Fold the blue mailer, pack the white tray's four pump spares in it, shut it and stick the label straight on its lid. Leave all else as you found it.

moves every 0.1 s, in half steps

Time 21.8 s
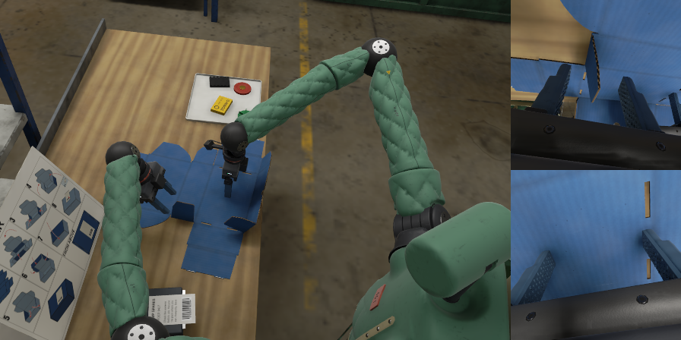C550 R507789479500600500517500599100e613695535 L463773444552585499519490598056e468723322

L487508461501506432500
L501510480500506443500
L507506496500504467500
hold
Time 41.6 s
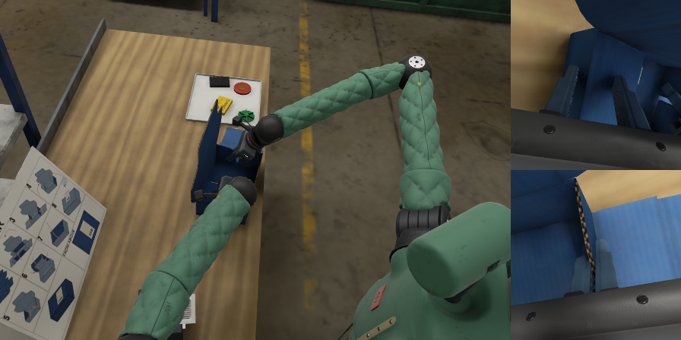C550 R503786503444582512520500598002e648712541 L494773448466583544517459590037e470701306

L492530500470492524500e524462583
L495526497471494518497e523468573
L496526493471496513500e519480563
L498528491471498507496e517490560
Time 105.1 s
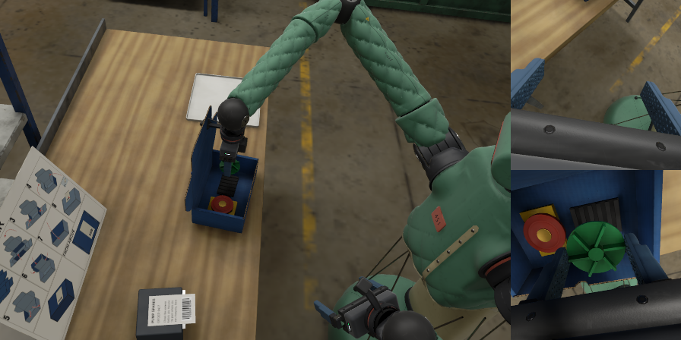C550 R504763475500600500516500599063e584671567 L568726358468568566588494548110e669721233

hold
hold
hold
R501534501500502500500
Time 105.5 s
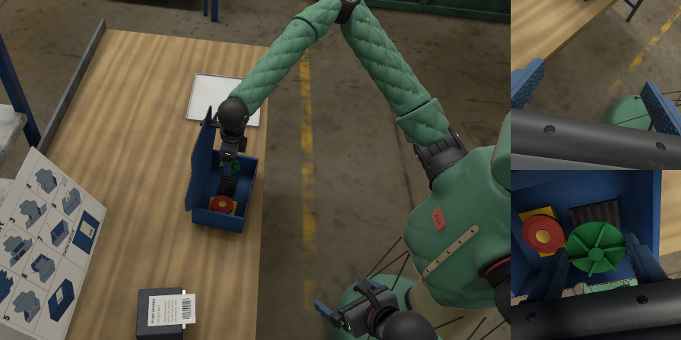C550 R504764476500600500516500599063e584671567 L568726358468568566588494548110e669721233

R500572503
R501592504
R500582503
R503558503
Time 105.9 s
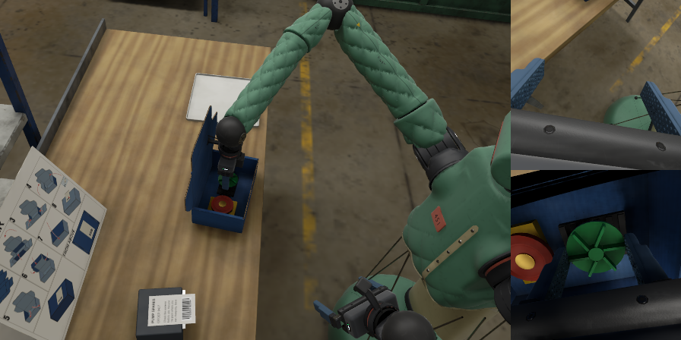C550 R504783476501600500517500599063e579676565 L567726358468568566588494548110e669721233

R504530502
R504510502
R501504501501502501511
hold
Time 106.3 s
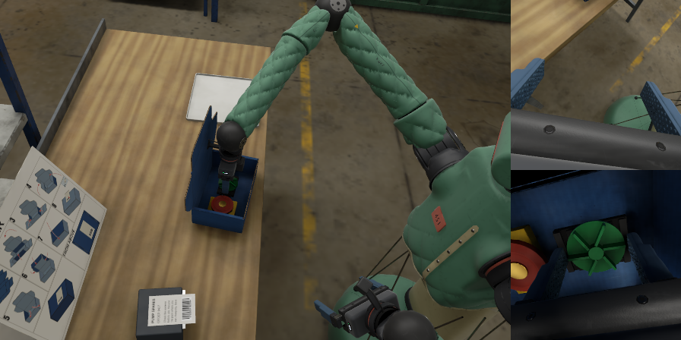C550 R504786476500600501518499598074e577677565 L568726358468568566588495548110e669721233

R500498500500500500500
hold
hold
hold
hold
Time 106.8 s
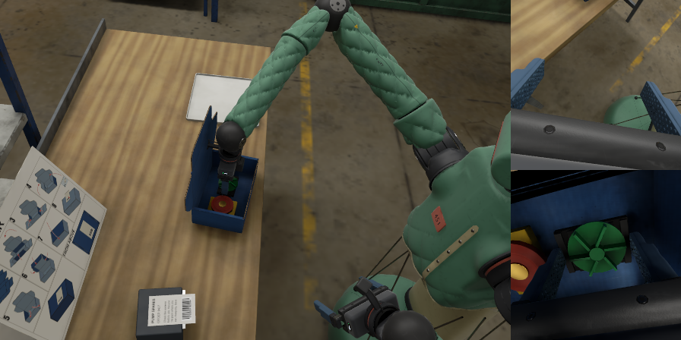C550 R504786476500600500518500598074e577677565 L568726358468568566588494548110e669721233

R504460502 L479492519497504500500
R504420502499496501500e518488511 L454486539494506500500
R510392508493474507500 L429480561493510498500
R520388517488450514476 L414476575492512500500e361462549
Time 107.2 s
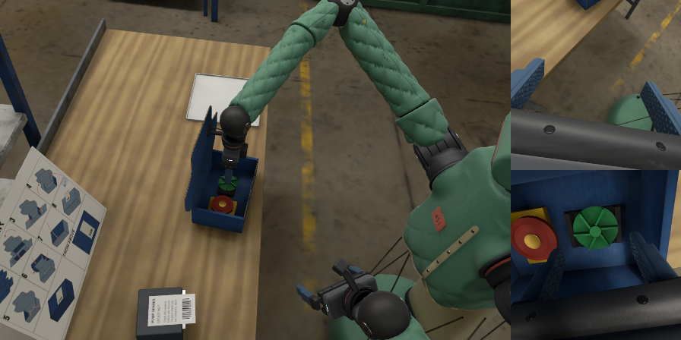C550 R505769477497600497505503600074e583675570 L556723367473570566590495543110e654717237

R522394531485440516500 L408474580492514500500e358462560
R522404548485438516500 L405470580492514500460e362460570
R516430572486440515500 L404474578492514500460e367468576
R513450593486440515500 L404474578490514501460e371470584
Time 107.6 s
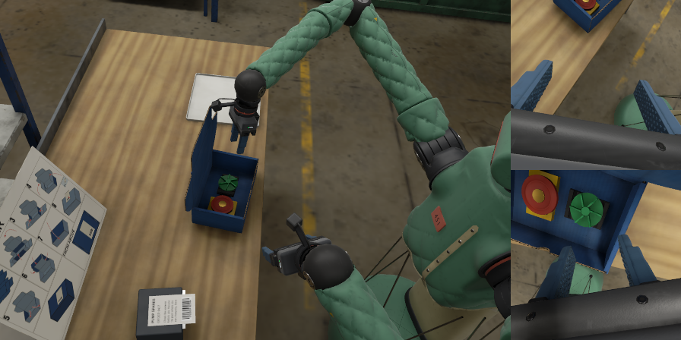C550 R509753486490598485465511593050e599685589 L538719382479574564594497534094e626708251

R507464604486442515500 L405474577490514501460e381472588
R502466603486444515500 L405474574492512500478e389472595
R489454593486444515500 L404474573492512500500e393474602
R475444577488446514500 L406472571490514501500e396478609
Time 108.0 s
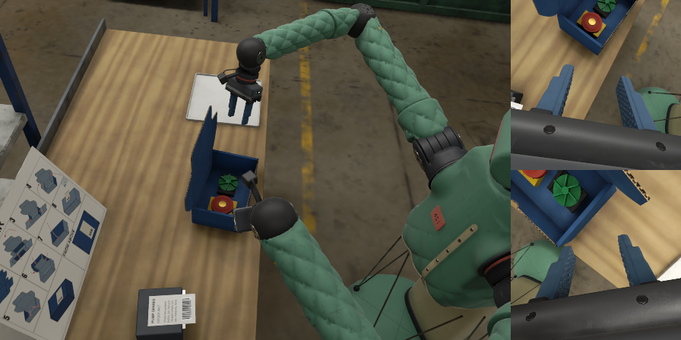C550 R507743510489594467425513564050e613706604 L514713401487579559597498523050e603701271

R456430556489450512500 L407472570490514501500e402482615
R443422541491454511500 L407474570492512500500e409484620
R432414532492456512500 L406474569493512501500e412486627
R426410529491458514500 L408474569493514501500e422482635
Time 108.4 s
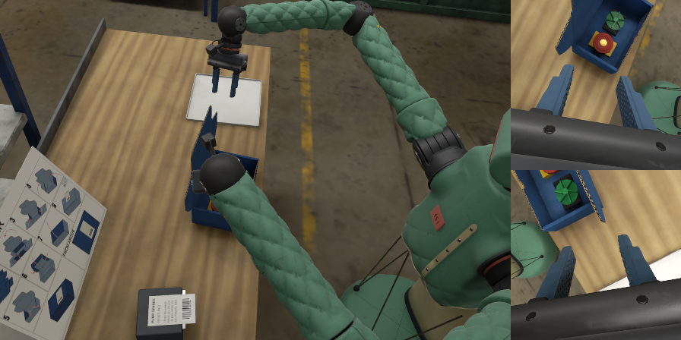C550 R494727520494590458407510534050e609702601 L494708416494583555599499513050e585696295

R425408527489456512500 L419474565493512501500e431488632
R426410529489456512500 L433476554493508501500e444492620
R436420522491462511500 L456482534494506503500e461498589
R445430517494468511500 L472486520497504503500e472502565
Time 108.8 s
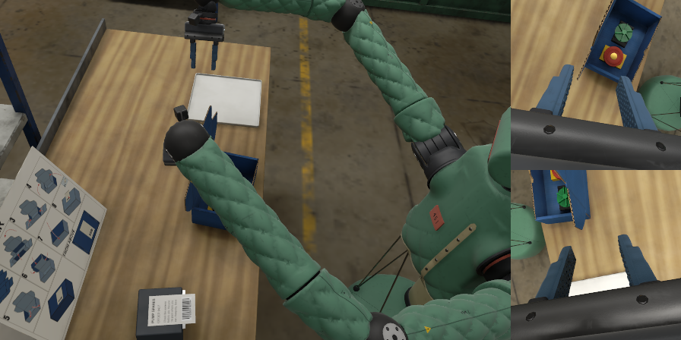C550 R480712526501587451400505507050e598692591 L481705427498586552600499506050e574693317

R464448511495476510500 L488490505e482504540
R481468506497486505500
R493482504
hold
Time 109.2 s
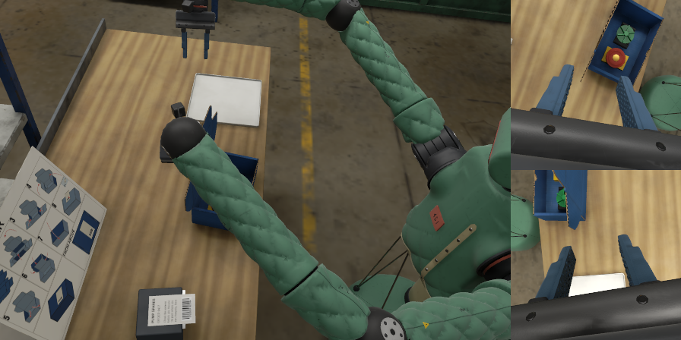C550 R474704528503586449400500495050e592688585 L479704428498586551600500506050e574692320

R503498500500500500500
hold
hold
hold
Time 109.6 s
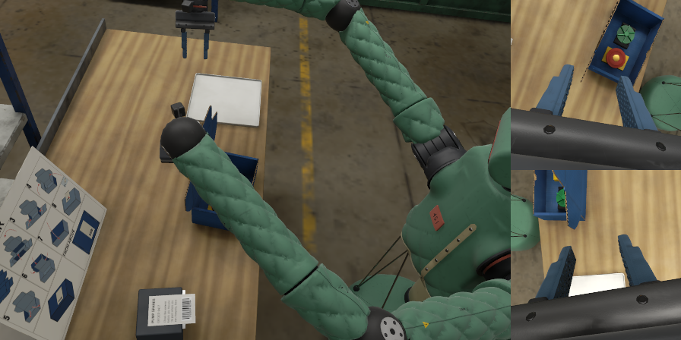C550 R473704528503586448400501495050e592688585 L479704428497586551600500506050e574692320

R504496496
R505494493 L504496496
hold
L504496496
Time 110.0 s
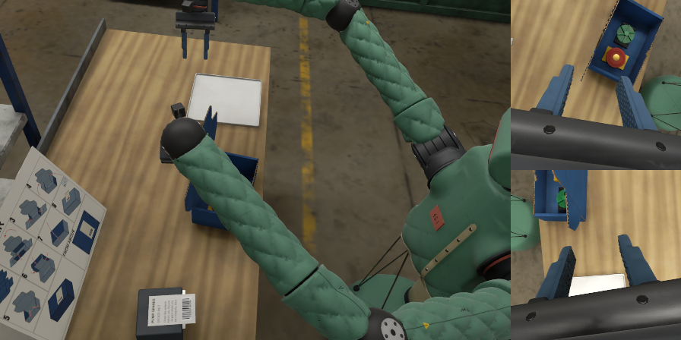C550 R474704527503586448400501495050e592688585 L479704427497586551600500506050e574692320

hold
hold
hold
B502506496
B505518489
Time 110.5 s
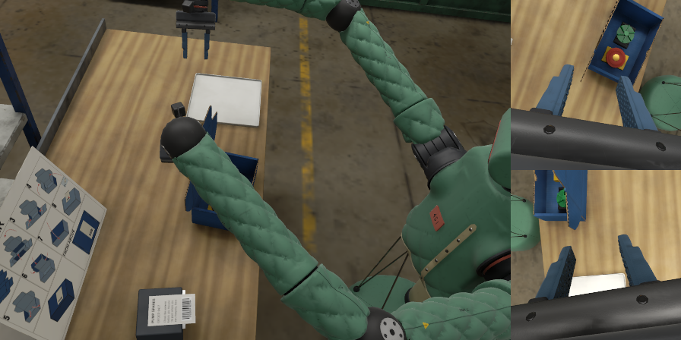C550 R474704528503585448400501495050e593688585 L479704428498586551600500505050e573692319

B509531482
B513543475
B517553468
B519559464
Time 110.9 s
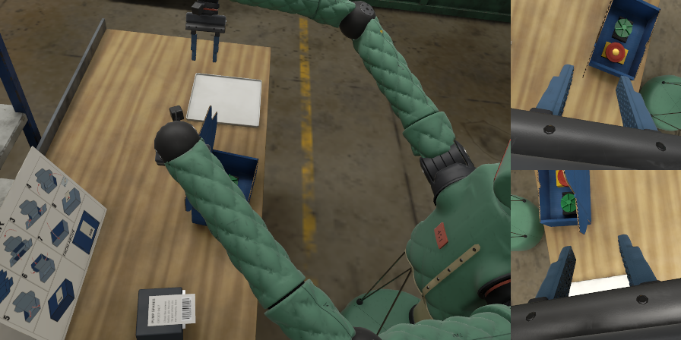C550 R480704524499586448400500502050e602688574 L479704425501586552600500498050e565693309

B519560465
B518559466
B516554468
B515548471
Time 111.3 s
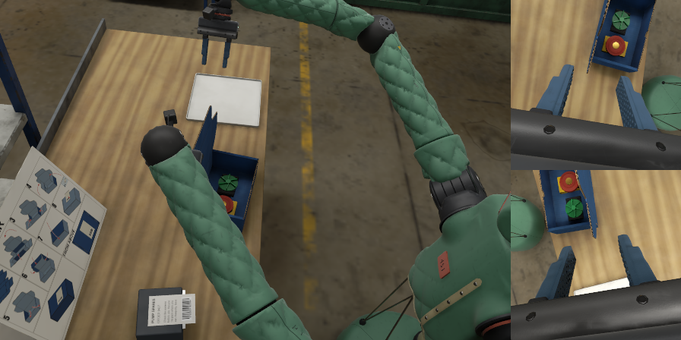C550 R489704520494586449401501514050e615688557 L476704421507586551599499487050e550692299

B512538478
B508529484
B504515491
hold
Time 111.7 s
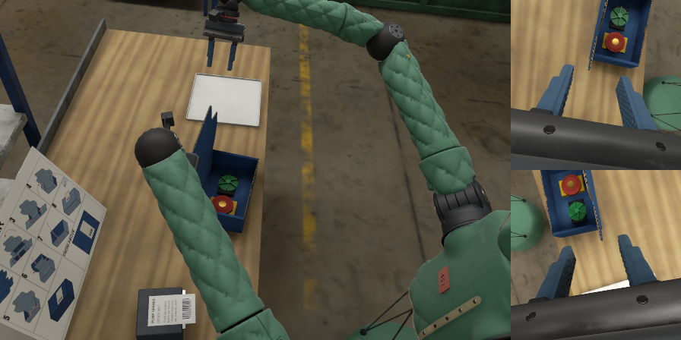C550 R492704518491586449402501518050e621688548 L475704420509586551599499483050e542692294

hold
hold
hold
hold
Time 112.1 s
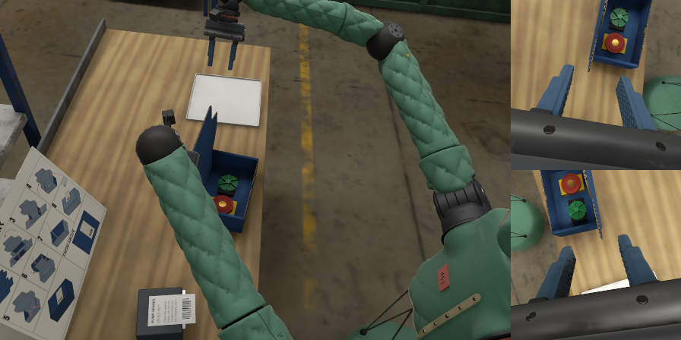C550 R492704519491586449402501518050e621688548 L475704420509586550599500483050e542692293

hold
hold
hold
R504498499 L504498499
